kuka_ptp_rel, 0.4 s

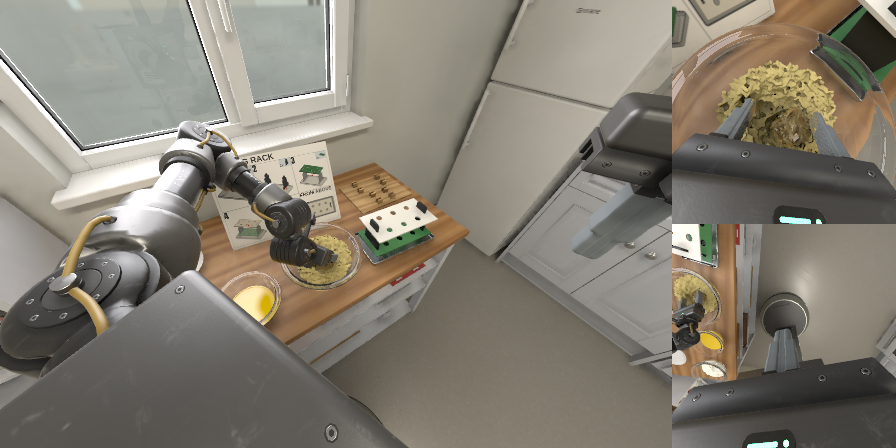R joints 161 10 -122 112 -44 58 -163, 376 -83 470, 0 0 -100, 0 -100 0, 0. L joints 88 52 -124 135 -55 -64 -13, 453 327 65, 63 6 -78, 10 -100 0, 78. Torso joints 724. Base. Head 34 46. Camera 117 46 641, 58 39 -72, 57 -83 0

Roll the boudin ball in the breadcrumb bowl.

R: PTP_REL {A1 -0.04, A2 -0.20, A3 0.33, A4 0.11, A5 0.07, A6 -0.12, A7 0.48}
R: GRIP(0.4)
L: PTP_REL {A1 -5.46, A2 -2.63, A3 0.50, A4 -2.18, A5 2.62, A6 -4.12, A7 -1.06}
L: GRIP(69.3)
SET_torso({t1 1.2})
